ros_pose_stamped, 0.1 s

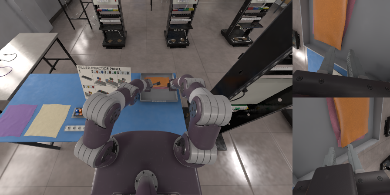R 598 -216 71, 52 0 -85, 85 0 52, 30. L 592 -10 73, 53 0 -85, -85 0 -53, 30. Base. Camera 12 -1 849, 52 0 -86, 0 -100 0
right_pose: {position: {x: 0.5979, y: -0.2159, z: 0.0713}, orientation: {x: 0.679, y: 0.682, z: 0.192, w: 0.191}}
right_gripper: {position: 0.0303}
left_pose: {position: {x: 0.5924, y: -0.0100, z: 0.0726}, orientation: {x: -0.680, y: 0.678, z: -0.196, w: 0.197}}
left_gripper: {position: 0.0302}
base: {forward: 0.0000, left: 0.0000, turn_left: 0.000}

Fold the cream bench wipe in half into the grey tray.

right_pose: {position: {x: 0.5885, y: -0.2144, z: 0.0765}, orientation: {x: 0.688, y: 0.685, z: 0.170, w: 0.171}}
right_gripper: {position: 0.0333}
left_pose: {position: {x: 0.5831, y: -0.0096, z: 0.0780}, orientation: {x: -0.683, y: 0.687, z: -0.175, w: 0.175}}
left_gripper: {position: 0.0332}
